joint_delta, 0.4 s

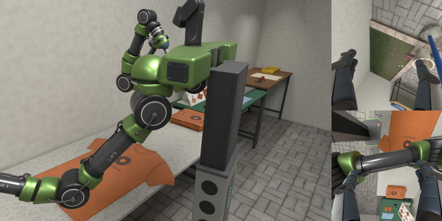R joints -4 75 130 -3 115 2, 272 -202 1441, 0 0 -100, 100 0 0, 126, tips 0 -75 146, 12 74 147, -12 74 147. L joints 41 37 77 -30 -115 -47, 531 686 1010, 33 34 -88, -94 6 -33, 126, tips 0 75 145, 12 -74 147, -12 -74 147. Torso joints 655. Base. Camera -276 856 1670, 40 -84 -36, -90 -44 3

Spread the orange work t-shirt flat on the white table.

R507500501504499496500 L498498506498496499500 B514586391
